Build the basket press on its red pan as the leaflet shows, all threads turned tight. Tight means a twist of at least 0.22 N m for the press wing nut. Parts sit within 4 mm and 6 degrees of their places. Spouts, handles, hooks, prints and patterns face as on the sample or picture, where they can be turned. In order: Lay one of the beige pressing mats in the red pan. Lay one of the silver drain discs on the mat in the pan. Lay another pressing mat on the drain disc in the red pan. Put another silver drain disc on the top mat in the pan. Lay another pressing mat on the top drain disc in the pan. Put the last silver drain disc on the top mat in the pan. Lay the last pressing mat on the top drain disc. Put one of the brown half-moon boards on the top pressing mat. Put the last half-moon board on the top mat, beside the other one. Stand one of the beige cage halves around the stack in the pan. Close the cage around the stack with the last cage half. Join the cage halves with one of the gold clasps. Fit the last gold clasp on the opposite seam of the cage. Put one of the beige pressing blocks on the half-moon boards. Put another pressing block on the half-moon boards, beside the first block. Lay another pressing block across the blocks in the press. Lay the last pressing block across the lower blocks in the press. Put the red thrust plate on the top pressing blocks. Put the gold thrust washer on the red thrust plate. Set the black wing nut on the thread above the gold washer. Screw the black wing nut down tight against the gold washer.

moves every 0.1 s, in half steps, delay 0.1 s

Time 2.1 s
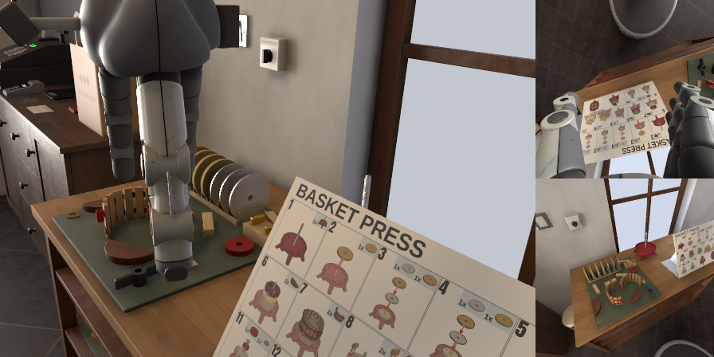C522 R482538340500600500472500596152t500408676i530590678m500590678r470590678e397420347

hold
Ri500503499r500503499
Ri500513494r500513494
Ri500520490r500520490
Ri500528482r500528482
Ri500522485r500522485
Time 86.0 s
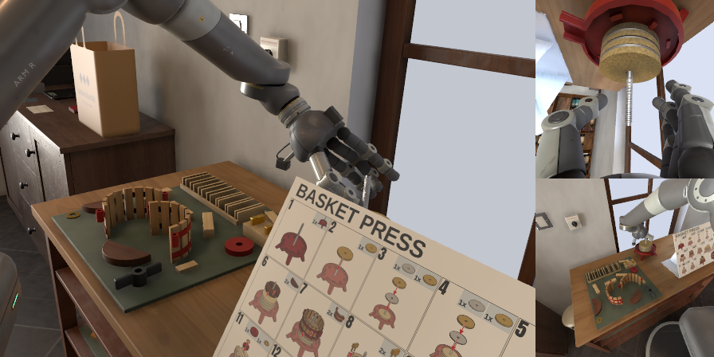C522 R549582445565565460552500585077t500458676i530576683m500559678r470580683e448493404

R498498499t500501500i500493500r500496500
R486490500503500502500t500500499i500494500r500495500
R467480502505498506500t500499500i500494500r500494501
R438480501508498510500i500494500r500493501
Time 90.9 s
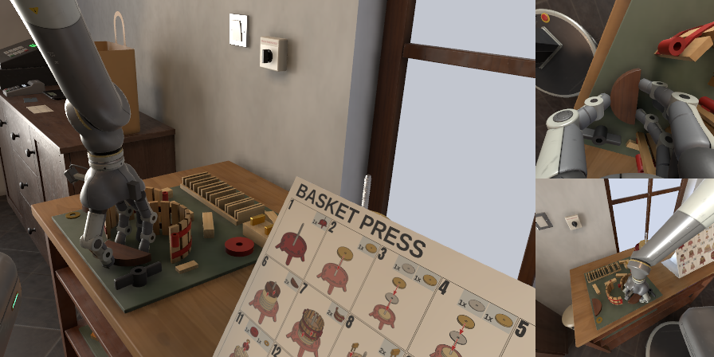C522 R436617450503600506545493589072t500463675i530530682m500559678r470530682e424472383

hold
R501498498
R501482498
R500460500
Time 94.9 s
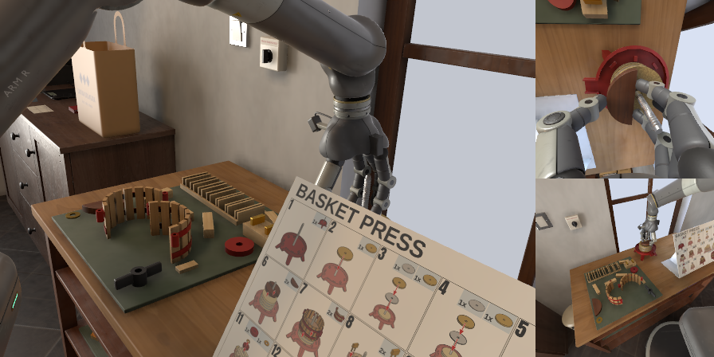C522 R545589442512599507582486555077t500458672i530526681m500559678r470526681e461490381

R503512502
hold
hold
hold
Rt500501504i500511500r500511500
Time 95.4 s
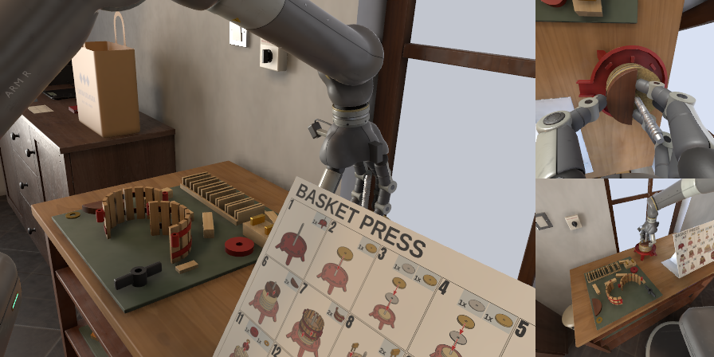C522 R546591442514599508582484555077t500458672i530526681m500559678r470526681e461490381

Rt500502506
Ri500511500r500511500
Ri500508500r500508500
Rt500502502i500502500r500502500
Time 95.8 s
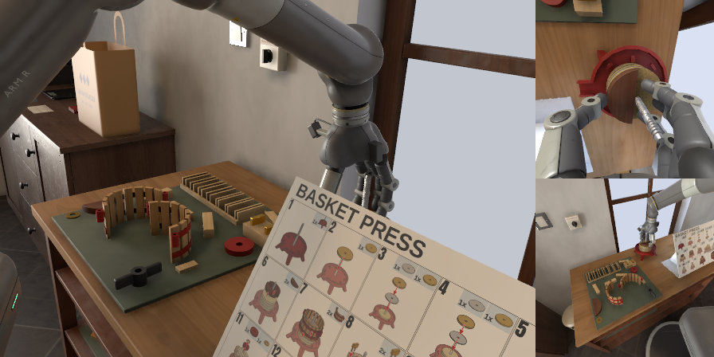C522 R545591442514599508582484555077t500458677i530536681m500559678r470536682e461490381

Ri500499500r500499500
hold
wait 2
R500480500t500484496i500581481m500495500r500582480
R500456500t500471495i500582481m500503500r500582481
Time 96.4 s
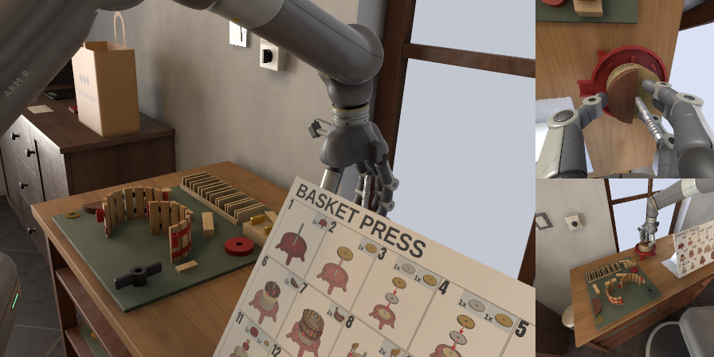C522 R545591442514599508582484555077t500458679i530537681m500559678r470537682e461490381

R500428500t500461494m500512500
R497412501t500475498i500522488m500515500r500522487
R483410507t500488500i500512490r500509492
R464420517t500499501r500507494
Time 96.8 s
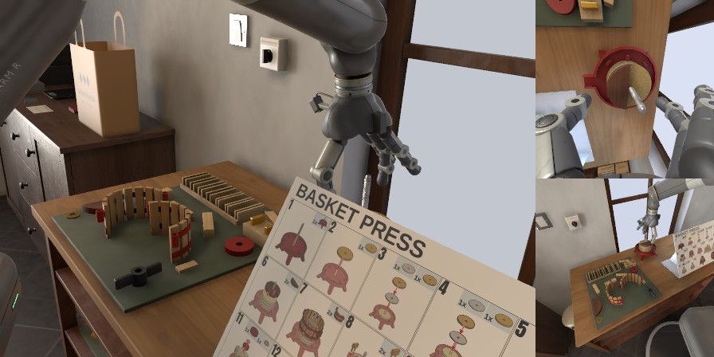C522 R545576442514599509582484555117t500427675i530617664m500567679r470617664e458487379

R438450530496500499500r500507494
R417480543494500501500
R407500547494498501500
R408508546494498501500r500501499
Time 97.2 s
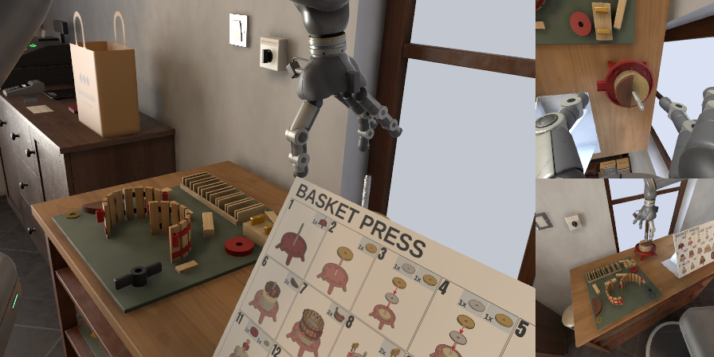C522 R532564449514599507582485555122t500426676i530624657m500572678r470624658e449481380

R408514546494500501500
R408516548494500501500
R409518547494498501500
R411520545494500501500
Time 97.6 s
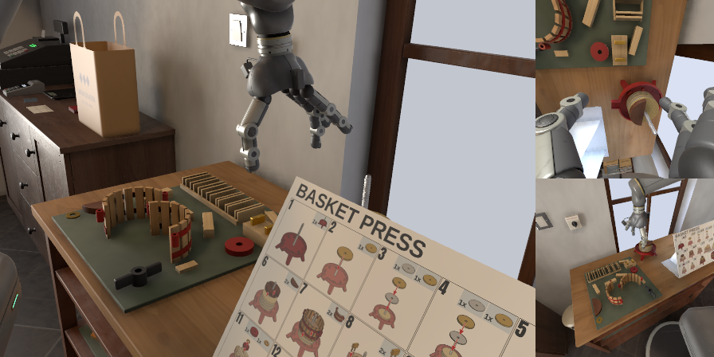C522 R512567459514599503582487556123t500426676i530624657m500572678r470625657e440477383

R411524545494500501500
R411524545494498501500
R409526544496498502500
R411526545496500502500
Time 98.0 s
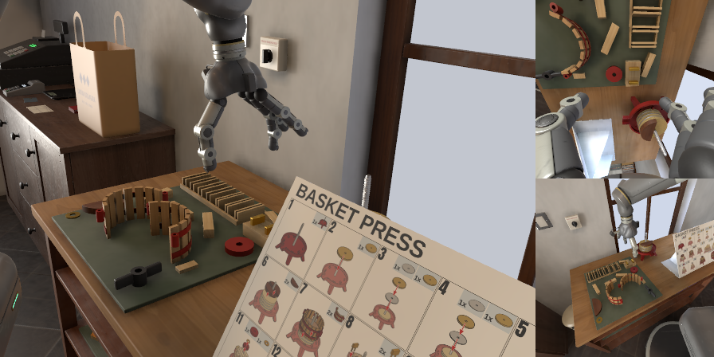C522 R491572469514599498581490557123t500426676i530624657m500572678r470625657e434477388

R411528545494500501500
R411528545494500501500
R411528545
R412530544496498502500
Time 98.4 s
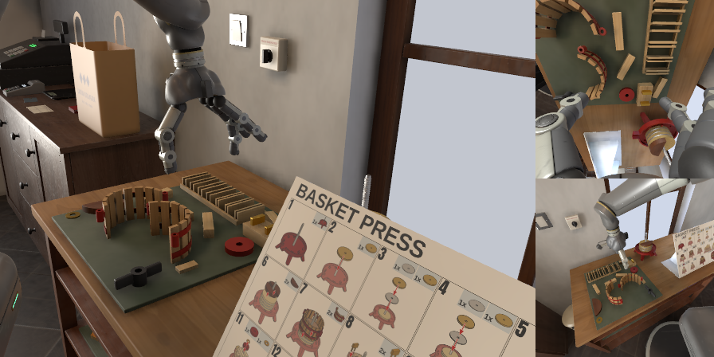C522 R471578480513599495581492557123t500426676i530624657m500572678r470625657e430479395

R411530545494498501500
R412532546496500499500
R413532545496500499500
R413534542496500502500
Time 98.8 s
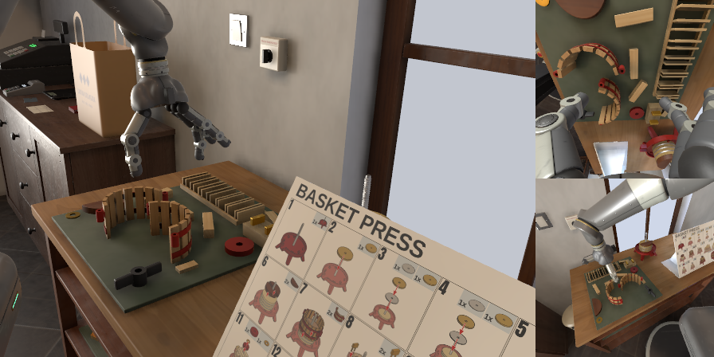C522 R451585490513599491581494558123t500426676i530624657m500572678r470625657e426483404

R413536545496500502500
R413538545496498499500
R414538543496498499500
R416540541497500501500
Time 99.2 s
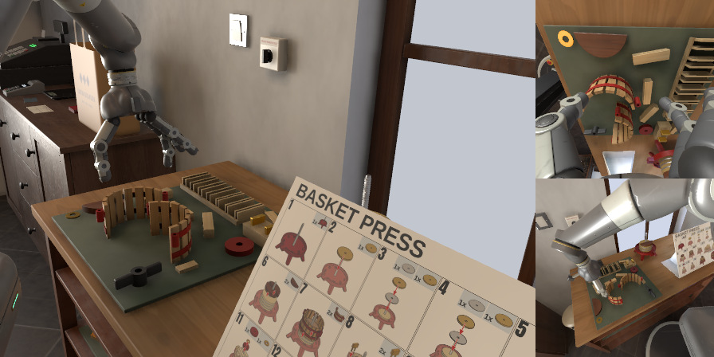C522 R432593500513598487581497559123t500426676i530624657m500572678r470625657e421491416

R422542539497500501500
R432542536497500501500
R451536525499500502500
R472526512
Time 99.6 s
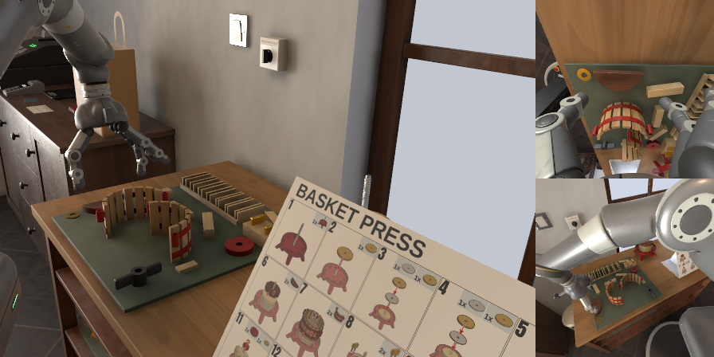C522 R414602508513598484581499559123t500426676i530624657m500572678r470625657e414501427

R489512505
hold
R500500500
R501498498500500500500
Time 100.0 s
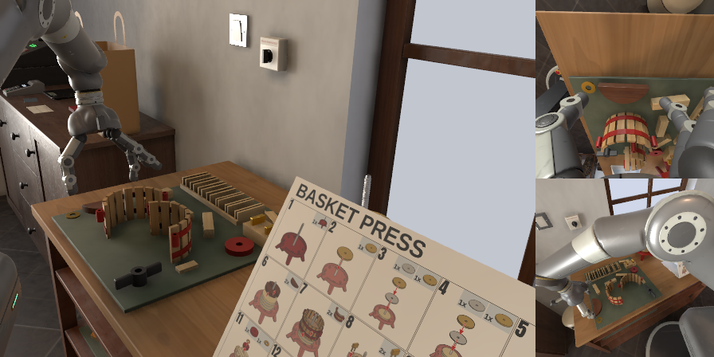C522 R410606510513598484581499559123t500426676i530624657m500572678r470625657e412504430

hold
R500502500
R501512498
R502524497499500502500
R502538497
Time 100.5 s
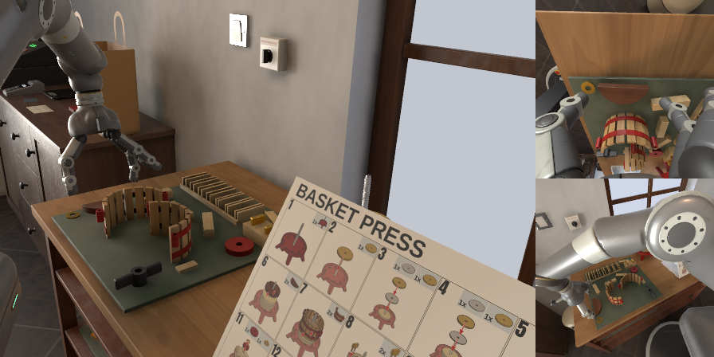C522 R410607510513598484581499559123t500426676i530624657m500572678r470625657e413504430

R501544498e509518511
R498536499e508516510
R500522500e504508505
R498510499e502504504
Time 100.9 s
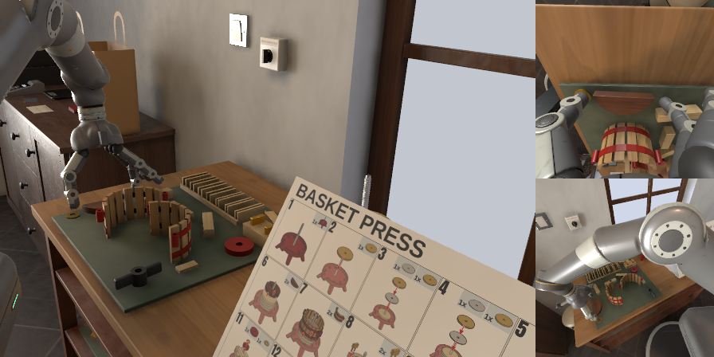C522 R411616510512598483581500559123t500426676i530624657m500572678r470625657e414508432

hold
R500500500
hold
hold
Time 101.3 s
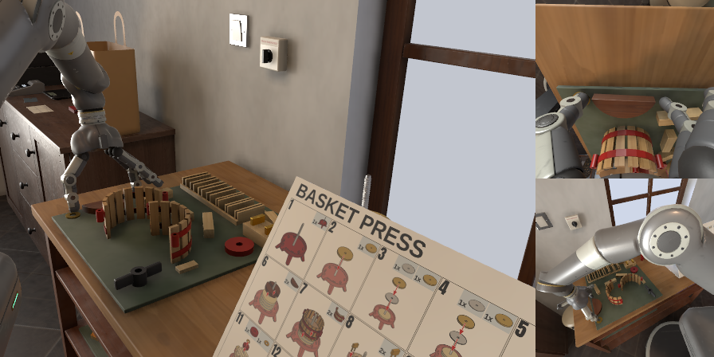C522 R410617510512598483581500559123t500426676i530624657m500572678r470625657e414508432

Rt500511500i500502499m500491500r500502499
Rm500483502
Rt500512501m500483502
Rt500514500m500483500
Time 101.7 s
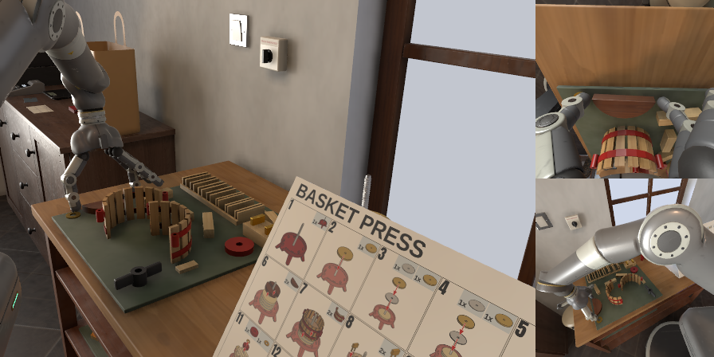C522 R410617510512598483581500559110t500431676i530626656m500565679r470627655e414508432

Rt500516500m500483500r500501499
Rt500518500m500483500
Rt500520500
Rt500522500
